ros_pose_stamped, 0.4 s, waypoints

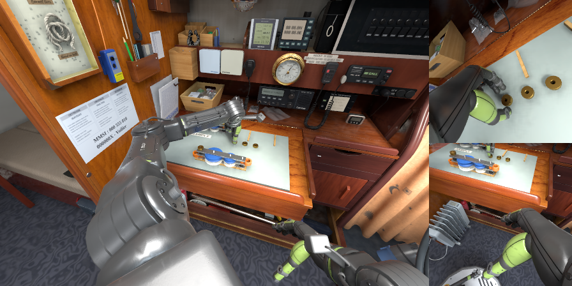R 282 141 63, -42 30 -86, 73 67 -12, 96, tips 15 -12 123, 21 106 124, 4 106 125, -13 107 122, -28 104 102. L 478 586 38, -1 0 -100, -62 -78 1, 36, tips 15 -21 125, 24 -72 126, 6 -72 125, -10 -40 66, -22 -39 60. Base. Head 59 38. Camera 65 78 527, 40 67 -62, 86 -51 0
right_pose: {position: {x: 0.2822, y: 0.1410, z: 0.0633}, orientation: {x: -0.402, y: -0.875, z: -0.051, w: 0.263}}
right_gripper: {position: 0.0960}
right_thumb: {thumb_x: 0.0150, thumb_y: -0.0120, thumb_z: 0.1231}
right_index: {index_x: 0.0211, index_y: 0.1057, index_z: 0.1242}
right_middle: {middle_x: 0.0040, middle_y: 0.1063, middle_z: 0.1253}
right_ring: {ring_x: -0.0125, ring_y: 0.1067, ring_z: 0.1216}
right_little: {little_x: -0.0281, little_y: 0.1044, little_z: 0.1022}
left_pose: {position: {x: 0.4777, y: 0.5855, z: 0.0383}, orientation: {x: 0.945, y: -0.328, z: -0.003, w: 0.002}}
left_gripper: {position: 0.0355}
left_thumb: {thumb_x: 0.0148, thumb_y: -0.0213, thumb_z: 0.1246}
left_index: {index_x: 0.0235, index_y: -0.0718, index_z: 0.1257}
left_middle: {middle_x: 0.0063, middle_y: -0.0719, middle_z: 0.1253}
left_ring: {ring_x: -0.0103, ring_y: -0.0403, ring_z: 0.0660}
left_little: {little_x: -0.0216, little_y: -0.0391, little_z: 0.0598}
base: {forward: 0.0000, left: 0.0000, turn_left: 0.000}
head: {pan: 1.037, tilt: 0.672}

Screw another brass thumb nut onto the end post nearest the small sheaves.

right_pose: {position: {x: 0.2813, y: 0.1410, z: 0.0636}, orientation: {x: -0.406, y: -0.874, z: -0.052, w: 0.262}}
left_pose: {position: {x: 0.4781, y: 0.5857, z: 0.0243}, orientation: {x: 0.945, y: -0.328, z: -0.003, w: 0.002}}
left_thumb: {thumb_x: 0.0146, thumb_y: -0.0210, thumb_z: 0.1248}
left_index: {index_x: 0.0235, index_y: -0.0726, index_z: 0.1252}
left_middle: {middle_x: 0.0058, middle_y: -0.0724, middle_z: 0.1249}
left_ring: {ring_x: -0.0104, ring_y: -0.0405, ring_z: 0.0660}
left_little: {little_x: -0.0210, little_y: -0.0390, little_z: 0.0588}
base: {forward: 0.0001, left: -0.0001, turn_left: 0.000}
